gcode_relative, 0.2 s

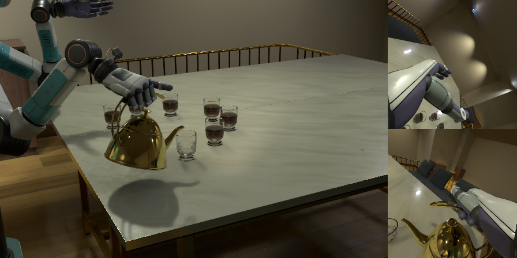R 460 -703 185, 41 -9 -91, 39 -88 27, 0, tips 54 100 78, 21 31 63, 5 27 57, -11 24 49, -26 28 52. L 525 6 419, 57 -81 17, -82 -56 12, 93, tips 15 10 122, 21 -103 119, 4 -105 123, -13 -106 119, -28 -101 98. Camera 88 -1775 521, 39 86 -32, 91 -42 -3

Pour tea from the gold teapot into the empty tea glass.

T1 G91 G1 X2.2 Y7.5 Z-1.3 A-0.4 B1.0 C0.5 S0.0
T2 G91 G1 X0.0 Y0.1 Z0.0
